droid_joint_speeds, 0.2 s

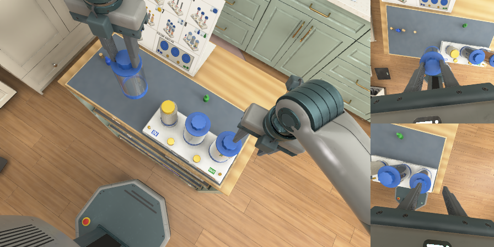R joints 106 47 -97 111 101 -90 60, 560 -240 237, 0 0 -100, 7 -100 0, 62. L joints 121 32 -101 107 116 -88 89, 537 130 341, 0 1 -100, 29 -96 -1, 42. Torso joints 797. Base. Camera 350 -139 785, 28 13 -95, 55 -83 5

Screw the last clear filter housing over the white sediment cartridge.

[-0.01, 0.02, 0.01, 0.00, 0.01, 0.02, -0.05, 0.52, 0.18, -0.54, -0.18, -0.36, 0.25, 0.20, 1.60, 0.75, -0.001, 0.000, 0.000, 0.00]
